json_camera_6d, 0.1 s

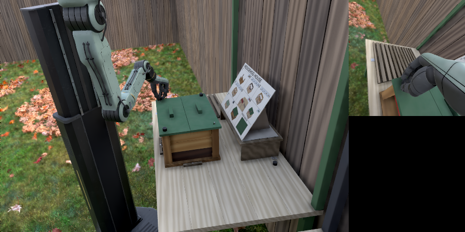R -86 -116 1599, 9 86 49, 63 -43 64, 11, tips 19 40 149, 32 69 150, 8 72 150, -13 52 68. Base. Camera 897, -9 -87 -49
{"arm": {"position": [-0.086, -0.116, 1.599], "rotation": [-0.771, -0.253, 0.585, 0.631, -0.434, 0.643], "gripper": 0.011, "thumb": [0.019, 0.040, 0.149], "index": [0.032, 0.069, 0.150], "middle": [0.008, 0.072, 0.150], "ring": [-0.013, 0.052, 0.068]}, "base": [0.000, 0.000, 0.000]}

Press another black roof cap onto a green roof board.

{"arm": {"position": [-0.089, -0.111, 1.601], "rotation": [-0.771, -0.252, 0.585, 0.631, -0.430, 0.645], "gripper": 0.000, "thumb": [0.022, 0.067, 0.139], "index": [0.029, 0.056, 0.145], "middle": [0.007, 0.058, 0.144], "ring": [-0.013, 0.052, 0.068]}, "base": [0.000, 0.000, 0.000]}
